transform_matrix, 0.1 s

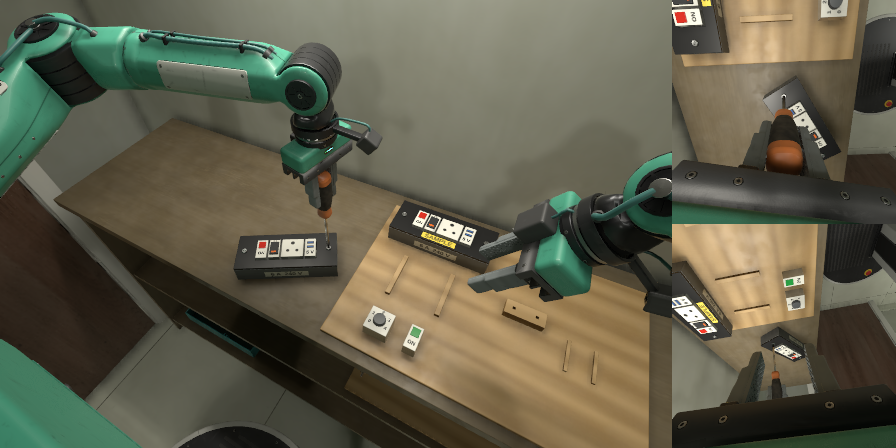R 506 -322 244, 0 56 -83, -100 1 1, 46. L 566 -40 201, 0 0 -100, -97 23 0, 29. Base. Camera 195 -291 635, 56 34 -76, 48 -88 -4
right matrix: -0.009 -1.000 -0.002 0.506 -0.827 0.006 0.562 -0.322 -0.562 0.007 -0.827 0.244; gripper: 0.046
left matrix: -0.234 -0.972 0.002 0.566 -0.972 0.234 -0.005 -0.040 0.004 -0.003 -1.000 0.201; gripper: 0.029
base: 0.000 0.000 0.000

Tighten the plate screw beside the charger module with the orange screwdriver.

left matrix: -0.247 -0.969 0.002 0.566 -0.969 0.247 -0.003 -0.039 0.003 -0.003 -1.000 0.198; gripper: 0.019
